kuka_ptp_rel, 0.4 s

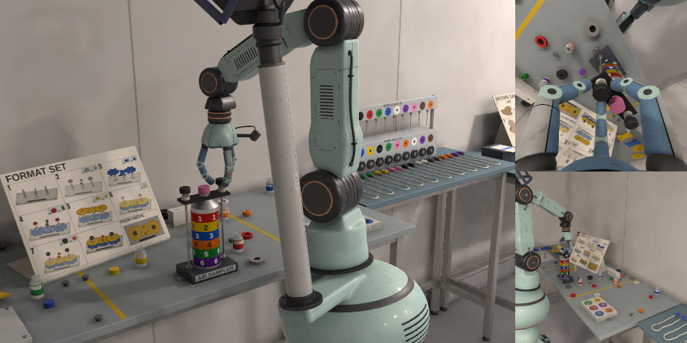R joints -5 -14 127 0 59 -93, 286 29 1095, 0 2 -100, -14 99 2, 32, tips 0 -24 146, 21 12 147, -21 12 146. Torso joints 269. Base. Camera -763 1107 1539, 63 -73 -27, -76 -65 -2

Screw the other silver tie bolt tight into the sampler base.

PTP_REL {A1 0.18, A2 0.04, A3 -0.02, A4 0.30, A5 -0.01, A6 -45.25}
GRIP(23.0)
SET_thumb({thumb_x 0.0, thumb_y 3.6, thumb_z -0.2})
SET_index({index_x -4.3, index_y -3.3, index_z -0.1})
SET_middle({middle_x 3.5, middle_y -1.8, middle_z 0.1})
